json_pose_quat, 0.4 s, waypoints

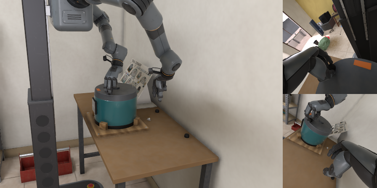R 412 -249 267, 1 0 -100, 17 98 0, 42, tips 16 18 124, 26 76 125, 6 76 125, -13 40 66. L 240 -14 234, 2 0 -100, 60 80 1, 19, tips 17 -31 123, 25 -68 124, 6 -64 124, -13 -41 58. Base. Camera -115 -1300 682, 36 87 -33, 93 -37 5
{"right": {"position": [0.412, -0.249, 0.267], "rotation": [0.003, 0.088, 0.996, 0.001], "gripper": 0.042, "thumb": [0.016, 0.018, 0.124], "index": [0.026, 0.076, 0.125], "middle": [0.006, 0.076, 0.125], "ring": [-0.013, 0.040, 0.066]}, "left": {"position": [0.240, -0.014, 0.234], "rotation": [0.010, 0.317, 0.948, 0.004], "gripper": 0.019, "thumb": [0.017, -0.031, 0.123], "index": [0.025, -0.068, 0.124], "middle": [0.006, -0.064, 0.124], "ring": [-0.013, -0.041, 0.058]}, "base": [0.000, 0.000, 0.000]}

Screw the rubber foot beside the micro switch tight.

{"right": {"position": [0.412, -0.248, 0.268], "thumb": [0.016, 0.017, 0.124]}, "left": {"position": [0.238, -0.014, 0.234], "rotation": [0.005, 0.675, 0.738, 0.001], "gripper": 0.003, "thumb": [0.019, -0.047, 0.118], "index": [0.024, -0.060, 0.122], "middle": [0.006, -0.055, 0.121], "ring": [-0.013, -0.042, 0.057]}}
